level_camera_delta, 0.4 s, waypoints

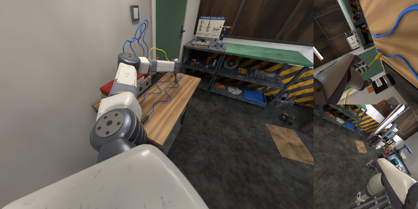R 522 344 43, 0 100 0, 90 0 44, 96, tips 15 -12 123, 21 106 124, 4 106 125, -13 107 122, -28 104 102. L 104 371 852, -54 35 77, -83 -7 -56, 31, tips 15 -24 124, 21 -69 125, 4 -70 125, -12 -70 122, -27 -72 109. Base. Head 64 43. Camera 482, 0 69 73, 100 0 0

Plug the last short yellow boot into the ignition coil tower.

R500500500500500500500 L565530517489494494499t500501500i500499500m499500500l500500500 B500500500
